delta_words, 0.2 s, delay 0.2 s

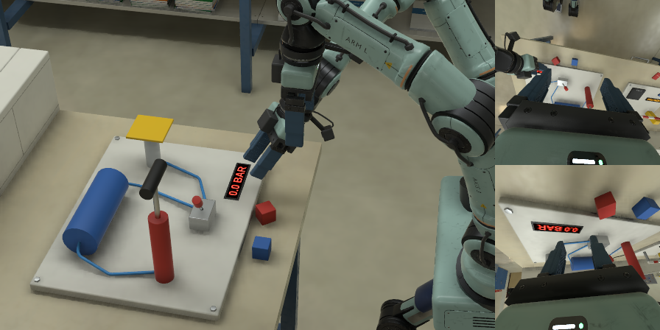R 0 1052 1282, -55 82 -17, 24 -3 -97, 47. L 75 811 1101, 0 100 0, -22 0 -98, 94. Camera 1144, -1 64 77, 100 1 0

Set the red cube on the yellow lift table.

R right 60 down 14 near 44 tipnear 1 ccw 12 tipleft 9 L right 0 tipaway 0
